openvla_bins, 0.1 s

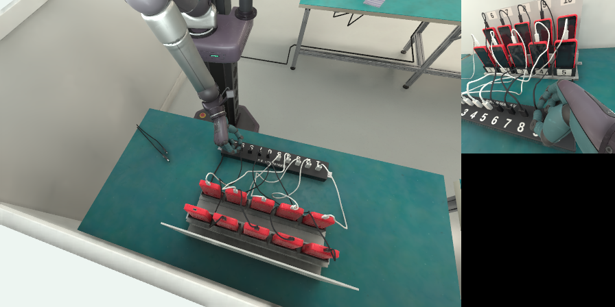R 40 -23 791, 71 51 48, -33 85 -41, 0, tips 19 38 105, 18 57 108, 6 43 74, -10 40 66, -21 39 60. Base. Camera 754, -6 -45 -89

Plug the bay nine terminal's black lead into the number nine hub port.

128 129 129 128 128 128 1 128 128 128 128 128 128 128 128 128 128 128 128 128 128 128 128 128 128
